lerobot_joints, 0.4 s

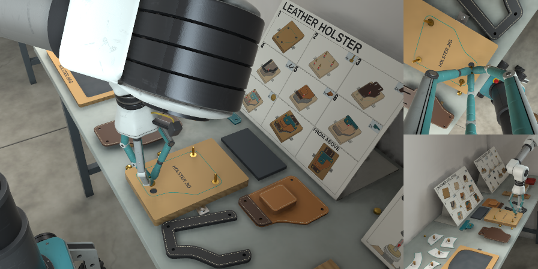R joints 89 54 -122 125 -117 60 79, 338 -182 66, 9 4 -100, -100 0 -9, 1, tips 0 -5 200, 8 5 200, -6 4 200. Torso joints 408. Base. Camera 133 -782 704, 36 67 -64, 88 -47 0
{"j1.pos": 89.0, "j2.pos": 54.0, "j3.pos": -122.4, "j4.pos": 124.7, "j5.pos": -117.0, "j6.pos": 60.5, "j7.pos": 78.5, "grip.pos": 1, "thumb_x.pos": 0.0, "thumb_y.pos": -4.8, "thumb_z.pos": 199.8, "index_x.pos": 7.5, "index_y.pos": 5.0, "index_z.pos": 200.1, "middle_x.pos": -5.6, "middle_y.pos": 3.6, "middle_z.pos": 200.2, "t1.pos": 408.0, "forward.pos": 0.0, "left.pos": 0.0, "turn_left.pos": 0.0}

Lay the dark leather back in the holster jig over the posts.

{"j1.pos": 86.7, "j2.pos": 52.5, "j3.pos": -123.4, "j4.pos": 122.1, "j5.pos": -119.1, "j6.pos": 58.3, "j7.pos": 79.1, "grip.pos": 0, "thumb_x.pos": 0.0, "thumb_y.pos": 0.0, "thumb_z.pos": 198.2, "index_x.pos": -0.5, "index_y.pos": 1.0, "index_z.pos": 197.1, "middle_x.pos": 2.4, "middle_y.pos": 0.7, "middle_z.pos": 197.2, "t1.pos": 408.9, "forward.pos": 0.0, "left.pos": 0.0, "turn_left.pos": 0.0}
